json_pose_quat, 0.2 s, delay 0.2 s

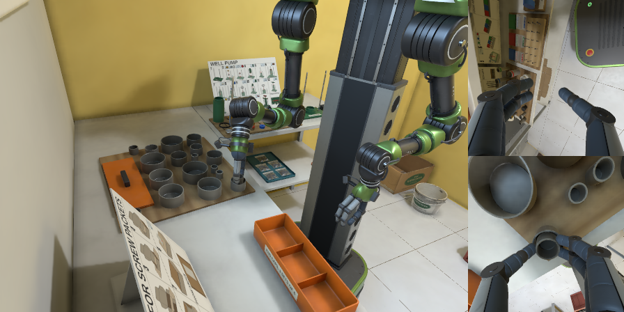R 391 -155 861, 0 0 -100, -79 -61 0, 29, tips 0 -23 145, 12 24 146, -12 24 146. L 218 184 779, 44 -12 -89, -86 22 -46, 40, tips 0 29 145, 12 -28 147, -12 -28 147. Base. Camera 1026 439 1450, -62 -60 -51, -71 70 4
{"right": {"position": [0.391, -0.155, 0.861], "rotation": [0.000, 0.898, -0.440, 0.002], "gripper": 0.029, "thumb": [0.000, -0.023, 0.145], "index": [0.012, 0.024, 0.146], "middle": [-0.012, 0.024, 0.146]}, "left": {"position": [0.218, 0.184, 0.779], "rotation": [0.143, -0.595, 0.769, -0.186], "gripper": 0.040, "thumb": [0.000, 0.029, 0.145], "index": [0.012, -0.028, 0.147], "middle": [-0.012, -0.028, 0.147]}, "base": [0.000, 0.000, 0.000]}

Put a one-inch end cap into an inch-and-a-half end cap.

{"right": {"position": [0.391, -0.155, 0.860], "gripper": 0.038, "thumb": [0.000, -0.028, 0.145], "index": [0.012, 0.028, 0.147], "middle": [-0.012, 0.029, 0.147]}, "left": {"gripper": 0.039}}
